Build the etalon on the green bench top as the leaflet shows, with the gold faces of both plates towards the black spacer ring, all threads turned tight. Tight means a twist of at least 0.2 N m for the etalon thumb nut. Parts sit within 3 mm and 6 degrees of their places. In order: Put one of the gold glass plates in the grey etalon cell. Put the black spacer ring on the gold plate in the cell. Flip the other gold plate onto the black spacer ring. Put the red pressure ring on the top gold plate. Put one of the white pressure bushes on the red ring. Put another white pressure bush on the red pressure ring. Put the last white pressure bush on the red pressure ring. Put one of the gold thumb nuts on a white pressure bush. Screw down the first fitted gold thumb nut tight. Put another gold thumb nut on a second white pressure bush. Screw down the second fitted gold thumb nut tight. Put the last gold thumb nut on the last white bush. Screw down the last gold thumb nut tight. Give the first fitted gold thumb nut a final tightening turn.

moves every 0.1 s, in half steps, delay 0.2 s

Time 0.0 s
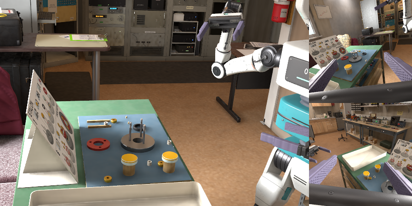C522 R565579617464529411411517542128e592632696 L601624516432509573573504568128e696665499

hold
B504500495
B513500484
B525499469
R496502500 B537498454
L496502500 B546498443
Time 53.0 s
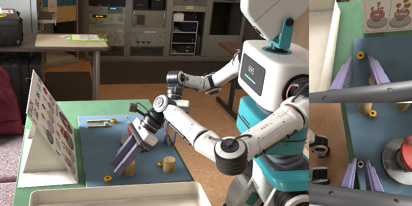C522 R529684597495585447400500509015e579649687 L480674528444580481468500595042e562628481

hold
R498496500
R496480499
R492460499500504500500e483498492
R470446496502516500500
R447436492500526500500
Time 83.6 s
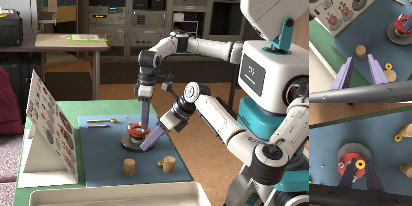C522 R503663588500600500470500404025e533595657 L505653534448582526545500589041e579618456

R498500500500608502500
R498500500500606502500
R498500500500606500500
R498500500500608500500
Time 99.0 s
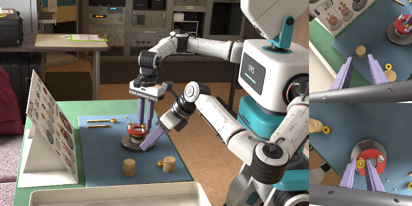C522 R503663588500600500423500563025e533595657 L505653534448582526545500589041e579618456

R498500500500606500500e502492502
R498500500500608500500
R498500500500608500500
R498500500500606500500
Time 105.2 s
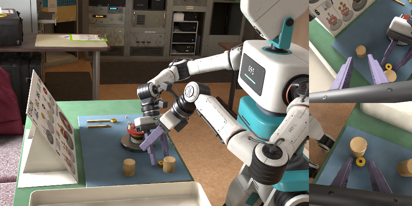C522 R520683556524584452411500454043e537625656 L504653534448582526545500589041e579618456

hold
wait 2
R500490502500502500500
R497470504500504500500
R486452512500516500500
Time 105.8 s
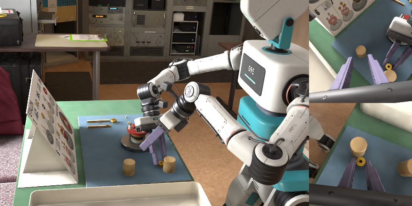C522 R520683556524584452411500454026e537625656 L504653534448582526545500589041e579618456

R473446531500536498500
R462446543500552498500
R457448548498558500500
R459454551500558500500
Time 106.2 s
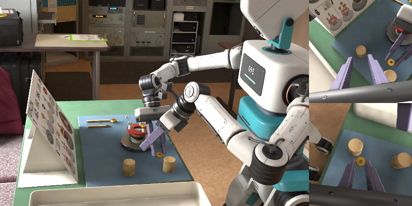C522 R515673561514584448404500473026e539619666 L504653534448582526545500589041e579618456

R459454551500558500500
R456454552500560500500e520466545
R454454554500560498500e517466537
R454462556500554498500e516474531
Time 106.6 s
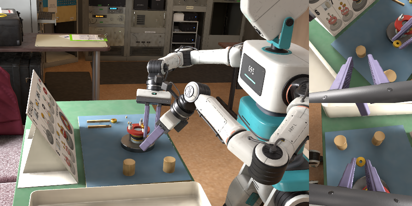C522 R506662573490584447402499518026e544613678 L504653534448582526545500589041e579618456

R451474560500544500500
R456488554500530500500
R464500541500516500500
R476506527
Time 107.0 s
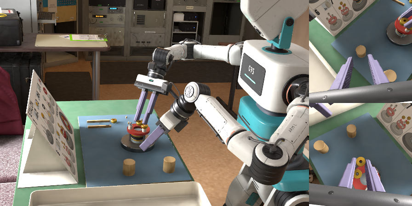C522 R497655584473584453414500551026e547609683 L504653534449582526545500589041e579618456

R490504511500502500500
hold
hold
hold
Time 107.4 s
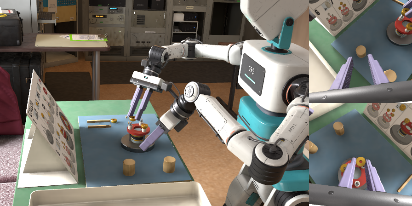C522 R491656590469584456418500557026e549609685 L504653534448582526545500589041e579618456

hold
hold
R500500498
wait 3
R492506511
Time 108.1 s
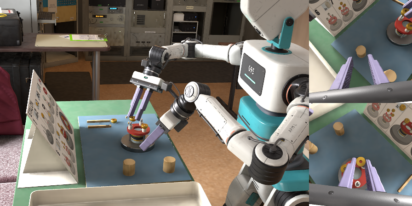C522 R491656590469584456418500557026e549609685 L504653534448582526545500589041e579618456

R487512520
R490516515
R497518504
R500520500502500500500
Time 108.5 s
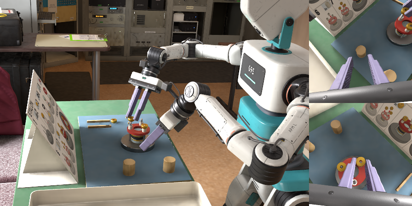C522 R489657593469584455418500557026e550609686 L504653534448582526545500589041e579618456

R500516500
R500508500
hold
hold
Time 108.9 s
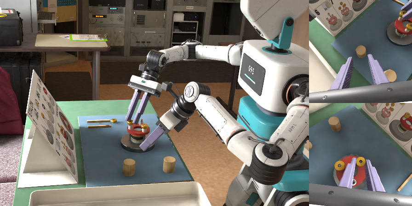C522 R489661593469584456418500557026e550611686 L504653534448582526545500589041e579618456

R500502500500500500510
hold
hold
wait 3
R500500498502490498500
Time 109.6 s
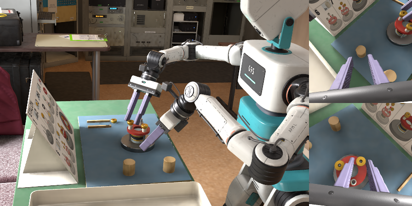C522 R489661593469584456418500557036e550611686 L504653534448582526545500589041e579618456

R500500498507472495500
R498500500513452494500
R498502500521430493500
R500502498527414496500
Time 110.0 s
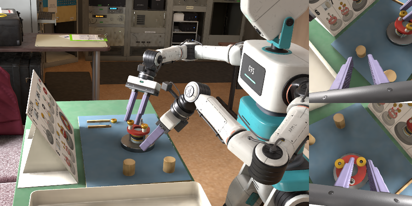C522 R489662593481588456408500539036e547610683 L504653534448582526545500590041e579618456

R500500498528408500500
R500500500528408504500
R500502500527408508500
R500502500526408514500
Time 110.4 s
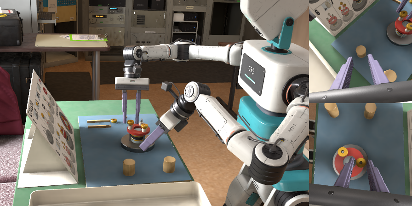C522 R489662592506595468402499481036e538607670 L504653534448582526545500590041e579618456

R500502500524408519500
R498502502519408521500
R498502500513406522500
R500500500508406517500
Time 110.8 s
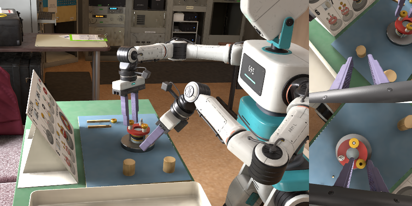C522 R489662592507600495446500416036e532602653 L504653534448582526545500589041e579618456

R500500500503406508500
R500500500500406502500
R500500500500406500500
R500500500500420500500
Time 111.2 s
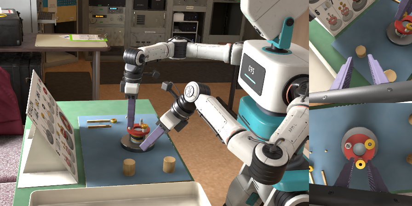C522 R489662592500600500516500401036e532601654 L504653534448582526545500589041e579618456

R500500498500442500500
R500500500500466500500
R500500500500486500500
hold
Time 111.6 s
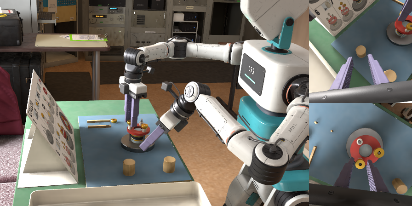C522 R489662592500600500558500419036e532600654 L504653534448582526545500589041e579618456

hold
R500500500500500500478
hold
hold
hold
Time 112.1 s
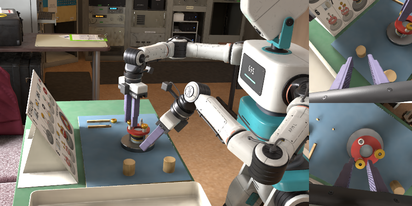C522 R489662592500600500560500420026e532600654 L504653534448582526545500589041e579618456

R500500498500508500500
R500500500500546500500
R500500500500584500500
R500500500500600500500
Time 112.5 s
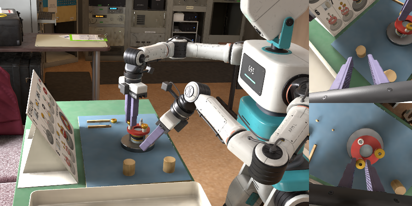C522 R489662592500600500547500412026e532601654 L504653534448582526545500589041e579618456

R500500500500604500500
R500500500500604500500
R500500500500604500500
R500500500500604500500e500498500
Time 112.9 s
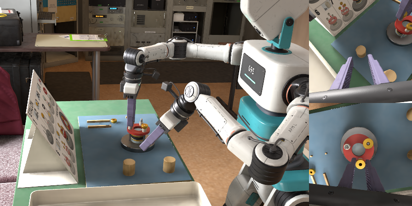C522 R489663592500600500471500404026e532601654 L504653534448582526545500589041e579618456

R500500500500604500500
R500500500500606500500
R500500500500606500500
R500500500500604500500
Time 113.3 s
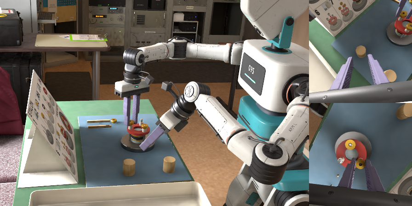C522 R489663592500600500411500455026e532601653 L504653534448582526545500589041e579618456

R500500500500604500500
R500500500500604500500
R500500500500604500500
R500500500500604500500
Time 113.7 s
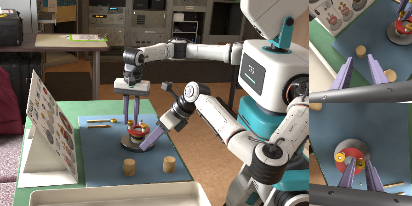C522 R489663592500600500406500533026e532602653 L504653534448582526545500589041e579618456

R502500500500604500500
R502500500502604500500
R502502500502604500500
R502502500500604500500
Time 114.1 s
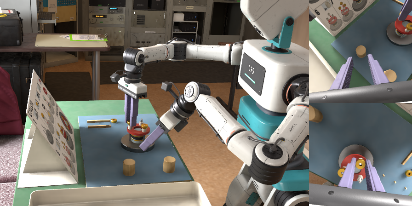C522 R489663592500600500459500591026e532603653 L504653534448582526545500589041e579618456

R502502500500604500500
R502502500500604500500
R502502500500604500500e500494502
R502502500500604500500
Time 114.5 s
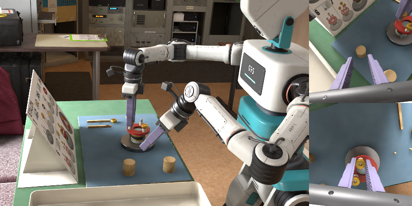C522 R489663592500600500537500593026e532604653 L504653534448582526545500589041e579618456

R502502498500604500500
R502502498500606500500
R500502498500606500500
R500502498500604500500
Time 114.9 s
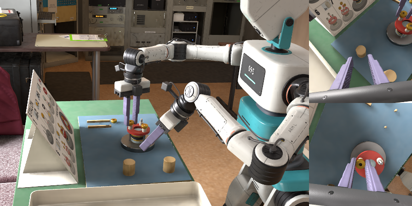C522 R489663592500600500593500538026e532603653 L504653534448582526545500589041e579618456

R500502498500596500510
R500502498500560500500
hold
hold
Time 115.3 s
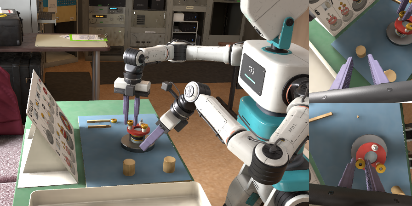C522 R489663592500600500596500473026e532604653 L504653534448582526545500589041e579618456

R500500500
hold
R500500502500492500500
R500500500500454500500
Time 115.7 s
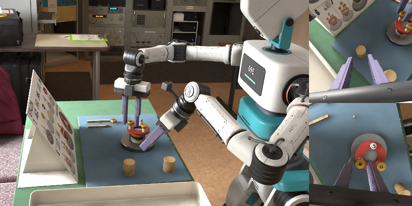C522 R489663592500600500596500472036e532604653 L504653534448582526545500589041e579618456

R500500500500414500500
R500500500500398500500
R500500500500394500500
R498498500500392500500
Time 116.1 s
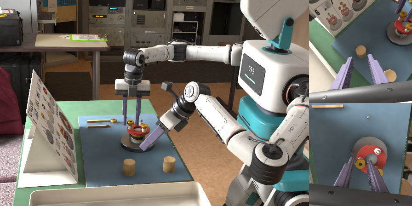C522 R489663592500600500596500526036e532604653 L504653534448582526545500589041e579618456

R498498500500392500500
R500500500500394500500
R500500500500394500500
R500500500500394500500
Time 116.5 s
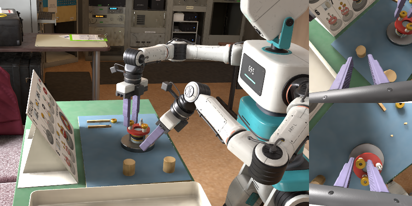C522 R489663592500600500546500589036e532603653 L504653534448582526545500589041e579618456

R500500500500394500500
R500500500500392500500
R500500500500392500500
R500500500500394500500
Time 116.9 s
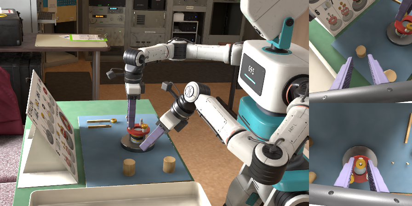C522 R489663592500600500466500594036e532602653 L504653534448582526545500589041e579618456

R500500500500394498500
R500500500500394498500
R500500500500394500500
R500500500500392500500
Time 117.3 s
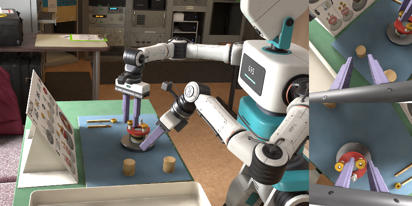C522 R489663592500600500408500539036e532601653 L504653534448582526545500589041e579618456

R500500500500392500500
R500500500500394500500
R500498500500394500500
R500498500500394498500
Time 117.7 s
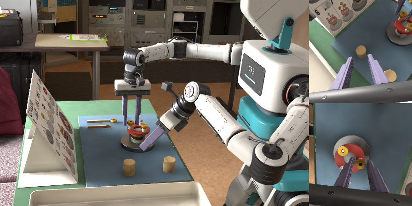C522 R489663592500600500409500459036e532601654 L504653534448582526545500589041e579618456

R500500500500394498500
R500500500500392500500
R500500500500392500500
R500500500500394500500
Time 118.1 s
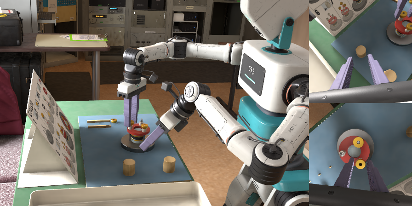C522 R489663592500600500468500405036e532600654 L504653534448582526545500589041e579618456

R500500500500402500478
R500500500500438500500
hold
hold
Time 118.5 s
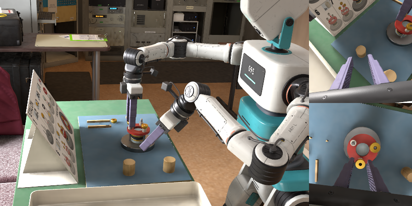C522 R489663592500600500534500406036e532600654 L504653534448582526545500589041e579618456

R500500500500500500500
hold
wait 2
R500500500500546500500
R500500500500592500500
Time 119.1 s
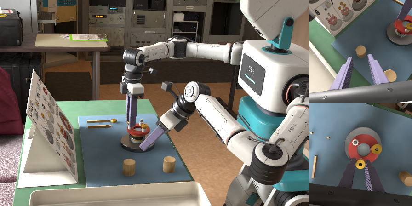C522 R489663592500600500536500407025e532600654 L504653534448582526545500589041e579618456

R500500500500606500500
R500500500500606500500
R500500500500606500500
R500500500500608500500
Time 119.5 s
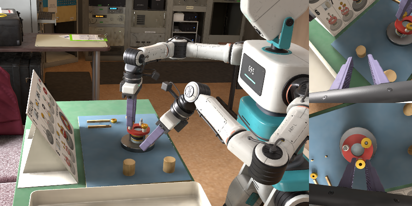C522 R489663592500600500462500408025e532601654 L504653534448582526545500589041e579618456

R500500500500608500500
R500500500500606500500
R500500500500606500500
R500500500500606500500
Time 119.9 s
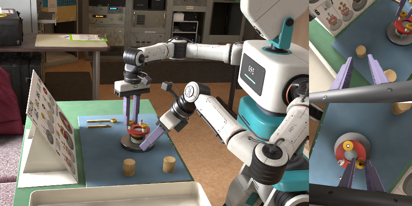C522 R489663592500600500406500465025e532601654 L504653534448582526545500589041e579618456

R500500500500608500500
R500500500500608500500
R500500500500606500500
R500500500500606500500
